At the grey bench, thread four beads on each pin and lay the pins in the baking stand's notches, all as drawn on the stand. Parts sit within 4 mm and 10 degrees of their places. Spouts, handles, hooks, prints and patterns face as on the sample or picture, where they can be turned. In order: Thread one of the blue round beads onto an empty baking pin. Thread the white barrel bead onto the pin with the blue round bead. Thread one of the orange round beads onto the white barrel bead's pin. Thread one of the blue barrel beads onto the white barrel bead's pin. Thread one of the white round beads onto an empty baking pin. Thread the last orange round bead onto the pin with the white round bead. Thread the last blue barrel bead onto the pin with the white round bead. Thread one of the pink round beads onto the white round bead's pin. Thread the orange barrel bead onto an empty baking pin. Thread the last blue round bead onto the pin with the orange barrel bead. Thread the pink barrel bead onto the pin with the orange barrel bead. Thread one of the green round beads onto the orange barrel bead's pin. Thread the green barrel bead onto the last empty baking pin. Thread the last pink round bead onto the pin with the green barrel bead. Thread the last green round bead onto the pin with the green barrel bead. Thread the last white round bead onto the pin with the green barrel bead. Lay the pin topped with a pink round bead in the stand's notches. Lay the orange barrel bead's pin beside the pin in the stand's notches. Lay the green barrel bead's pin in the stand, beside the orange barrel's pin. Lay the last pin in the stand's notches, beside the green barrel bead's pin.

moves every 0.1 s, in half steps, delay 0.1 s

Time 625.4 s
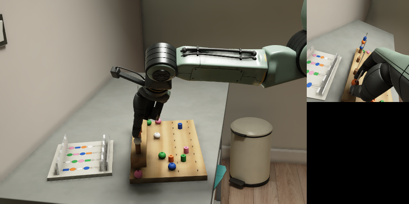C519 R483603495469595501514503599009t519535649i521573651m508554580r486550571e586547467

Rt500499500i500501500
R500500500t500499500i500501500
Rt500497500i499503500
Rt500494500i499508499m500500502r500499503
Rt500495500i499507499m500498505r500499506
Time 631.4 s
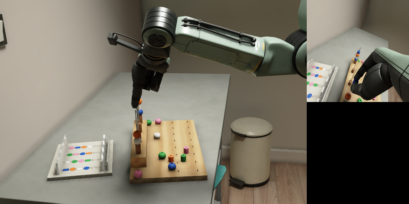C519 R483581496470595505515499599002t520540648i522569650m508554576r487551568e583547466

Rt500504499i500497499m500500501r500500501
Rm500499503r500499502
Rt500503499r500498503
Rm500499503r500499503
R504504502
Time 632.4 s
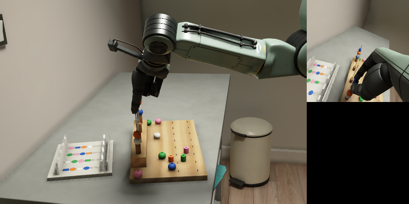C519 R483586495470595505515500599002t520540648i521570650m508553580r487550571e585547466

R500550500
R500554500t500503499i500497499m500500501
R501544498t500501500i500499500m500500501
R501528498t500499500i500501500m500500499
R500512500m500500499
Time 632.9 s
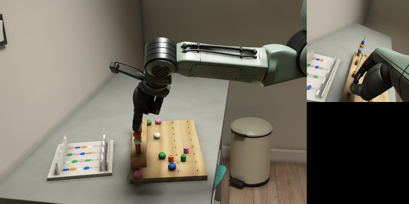C519 R483598495470595505514500599003t520539648i521571650m508553580r487550571e586547466

Rt500499500i500501500
Rt500499500i500501500
Rt500497500i499503500
Rt500497500i499503500
Ri499504500m500500503r500499503
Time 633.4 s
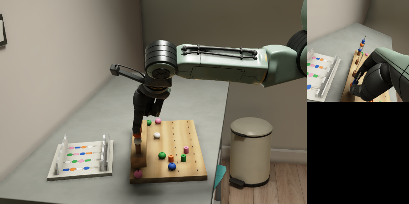C519 R483598495470595505514500599008t519536648i521574650m508553580r487550571e586547466

R503500499t501500500m500500506r500498505
R517494497499502502500t500497500i499505500m500500506r500499506
R531492490500506504500m499500506r500499505
R533502476502512505500i500503500m500499504
R524518458502514505500t500498500m500500503r500500502
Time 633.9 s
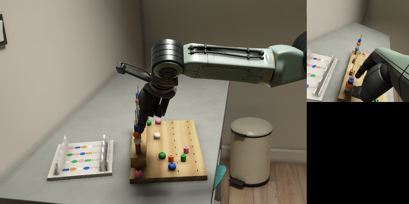C519 R488597493467594507519500598013t519533648i520579650m508552588r487548578e591547466

R509544438501516507500i500501500
R493564426501518507500r500500501
R483566432501518507500
R478558448501516507500
R477546474499512506500
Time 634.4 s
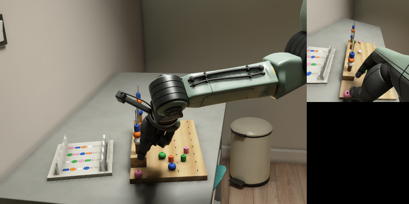C519 R487612476462591515535499594015t519532648i520580650m508552589r487548580e582546462

R478532496498508504500
R485516504499504502500
hold
R499500502
hold
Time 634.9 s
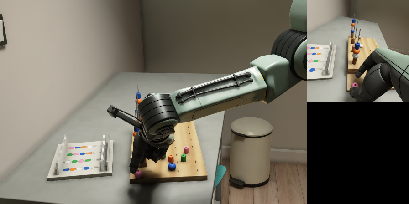C519 R483617476461591516539500592015t519532648i520580650m508552589r487548580e577545460

hold
R500506500
R500514500
R502522501500502500500
R502524501t500501500i500498500
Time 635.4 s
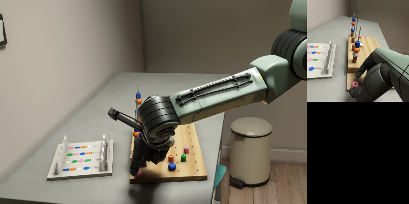C519 R483620476461591516539500592015t519532648i520580650m508552589r487548580e576545460

R502522501t500504500i500494500
R502516501
R500508500t500504500i501494500
R500502500498500499500t500503500i501494500
Rt500503500i501494500
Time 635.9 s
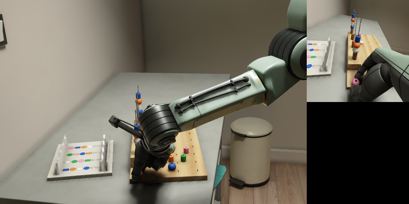C519 R484623476461591516540500592008t519536648i521575651m508552589r487548580e575544460

Rt500501500i500496499
Rt501504499i501493498m500500499r500500499
Rt501508497i502490496m500500496r500500496
Rt501509497i502489496
R500488500t501510498i502488497m500500496r500500496
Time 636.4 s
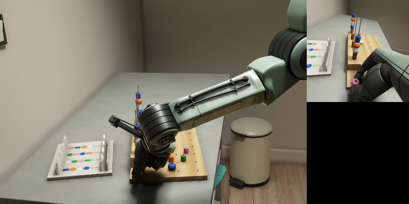C519 R484623476461591516540501592006t520537648i522572650m508553586r487549576e575545460

R500468500t501509498i501491498m500500496r500500497
R500440500t501506499i500495499m500500496r500500497
R499418502m500500496r500500497
R499408506m500500497r500501497
R499406511502498501500t501507498i501494498
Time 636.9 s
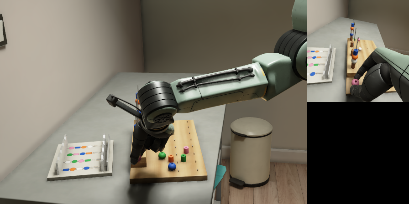C519 R484606477461591516539501592007t519536648i521572650m508553580r487549572e580546461

R500406520502496501500t501508498i501493498m500501498r500501498
R500408529500494500500t501509498i501492498m500501497r500501498
R500420538501492498500t502510498i501491498r500501498
R498434546503492499500t502511498i502490497m500500498r500501498
R498458550502494501500r500501498
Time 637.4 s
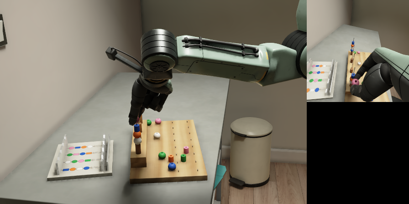C519 R484582486460591513533501594007t519537649i522572651m508554577r487551568e583546464

R498482550500496500500m500500499
R497498543t502511497i501490497
R498504532t502508498i500493498
R501506516502500501500t502507498i500494498
Rt501505499i500496499m500500502r500500502
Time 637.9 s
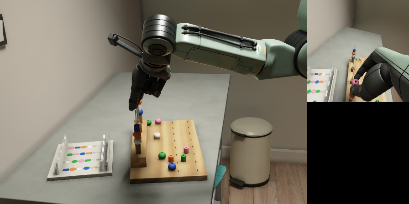C519 R483581495460591512531501595007t520537649i521572650m508554576r487551567e584547465

R500500500t501505499m500499503r500499503
Rr500499503
Rm500500502r500499502
R502502501499500502500
R502504501496500503500
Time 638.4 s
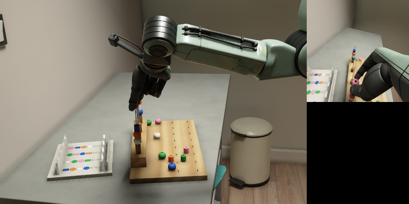C519 R483581495460591512531501595007t520537649i521573651m509553579r487550571e585547465

R502508501
R500516500
R500532500
R500544500t501504499i501496499m500500501r500500501
R500544500t500501500i500499500r500500501
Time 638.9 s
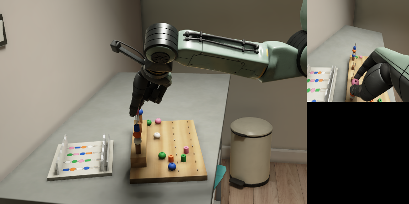C519 R483588495459591511532502595007t520537649i521573651m509553580r487550571e586547466

R500536500t500499500i500501500m500500499r500500499
R500520500m500500499r500500499
Rt500499500i500501500
Rt500499500i500501500
Rt500497500i499503500
Rt500494500i499507500m500500502r500499503
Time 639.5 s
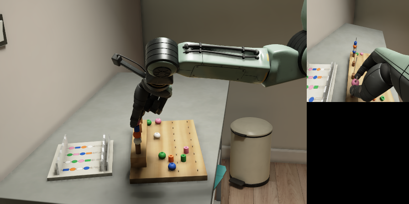C519 R483593495459591511531502595010t519535649i521575651m509553579r487550571e586547466

Rt500496500m500498505r500499506
Rt500499500r500499507
Ri500501499m499500503r500499505
R503500499t500504499i500496499m499501506r500500504
R513494495498504499500t500504499i500495499r500500502
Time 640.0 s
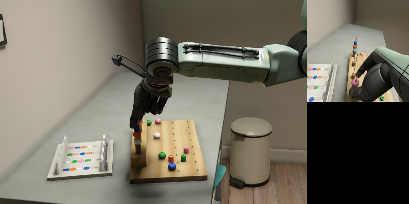C519 R483593495459591511531502595016t519531649i520581650m508552584r487548578e587547466

R528492491499508497500t501508499i501492499m500500502r500500499
R542502491498514495500t500502500i500499500m500500502r500500501
R552522494497520492500i500499500m500500501r500500501
R555548497497522492500t500503499i501496499m500500499r500500499
R552570502497524492500t500499500i500501500m500500501r500500501
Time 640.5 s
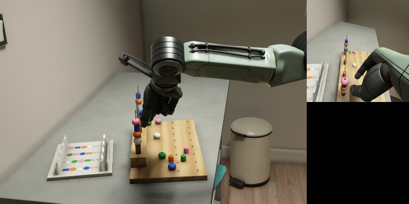C519 R494596493464592515543502590009t520536648i521576650m508552589r487548580e590547466

R551580504498524490500m500500501r500500501
R544576505498522490500m500500501r500500501
R528560502497518492500
R511542501498512495500
R502522501499506497500
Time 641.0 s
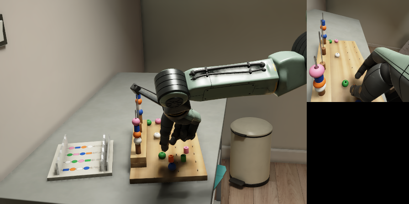C519 R505616495475595519561500579009t520536648i521576650m508552590r487548580e588547466

hold
hold
hold
R502506501
R502514501
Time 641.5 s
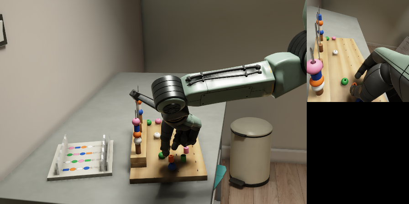C519 R505617495475595519561500579009t520536648i521576650m508552590r487548580e588547466

R500522500
R500524500t500501500
R503520499t500504501i500497501
R503516499
R500508500t500504500i500496500
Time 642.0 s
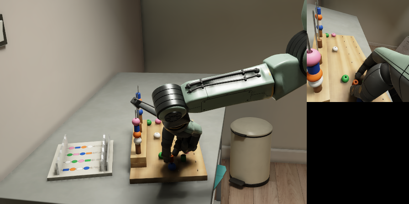C519 R506623495476595519561500579007t520537649i521576650m508552590r487548580e587547466

Rt500505500i501494500
Rt500506500i501494500
Ri501494500
Rt500503498i500496498
Rt501507497i501493497m500500497r500500497
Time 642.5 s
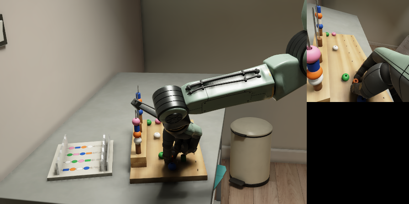C519 R506623495475595519561500579002t520541650i522571651m508552589r487548580e587547466

R502502501t501511496i502490496m500500496r500500496
R502488501
R502470501t501510498i501492498m500500496r500500496
R504448497500496500500t500506499i500495499m500500496
R510434494500488500500t501505499m500500496r500500497
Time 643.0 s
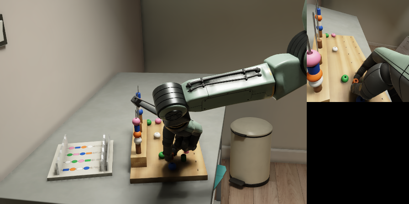C519 R506618495475595519561500579001t520541649i522570650m508552584r487549575e589547466

R509424495500478500500m500500496r500501497
R504420500500470500500t501506498i501493498
R491424509500468500500t501507498m500501497r500501498
R476430522502466501500t501508497i501492497m500501497r500501498
R460436534502466501500t501509497i502491497r500501497
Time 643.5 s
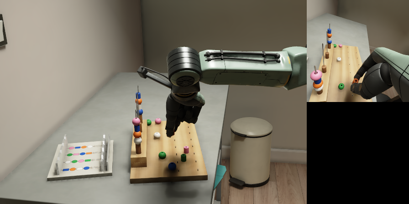C519 R506598495472595512540501592001t520541649i521570651m508553579r487550571e599548467

R447442541500466500500t501510497i502490497m500500498
R439448549502468501500m500500498r500501498
R436452551502468501500
R442460548502470501500
R450470540501476503500
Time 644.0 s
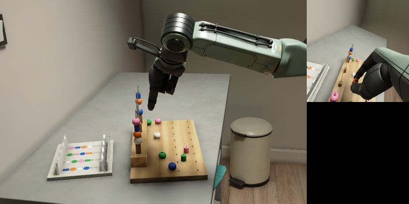C519 R491583507470595502509501600001t520541648i522570650m508554576r487551568e592548468

R462486529501482503500
R475502519502488501500
R487506509
Rt501507498i500493497
Rt501506499i500494498
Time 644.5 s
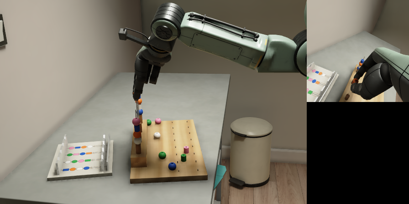C519 R483581513469595499497500600001t520541648i522570650m508554576r487551568e588547469

Rt501504499i500496499m500500502r500500501
Rm500500503r500499502
R502502501m500499503r500499503
R502504501503500499500m500499503
R502510501
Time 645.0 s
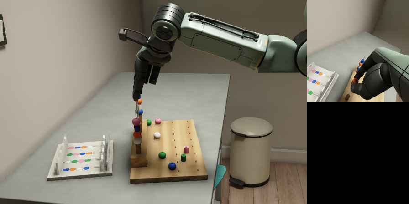C519 R483581513469595500497500600002t520541649i521571651m508553579r487550570e589547469

R500516500502500501500
R500526500502500501500
R501538498
R501552498
R500566500
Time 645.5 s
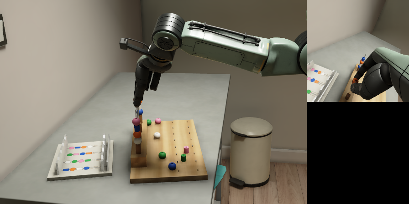C519 R483589513469595501497498600002t520541649i521571651m508553580r487550571e590547469

R500572500i501494498r500500501
R502568501i501495498
R502554501t500501500i500499500r499500500
R500536500t500500499i500501500r500500499
R501518498t500499500i500501500
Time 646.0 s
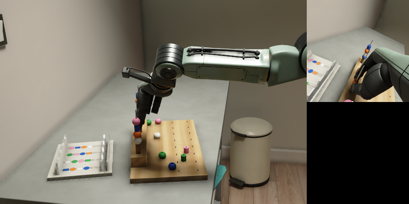C519 R483606513469595501497498600002t520540649i521571651m508553580r486550571e591547469

Ri500501500
R500500500t500499500
Rt500497500i499504500
Rt500495500i499506500m500500502r500499503
Rt500496500r500499506
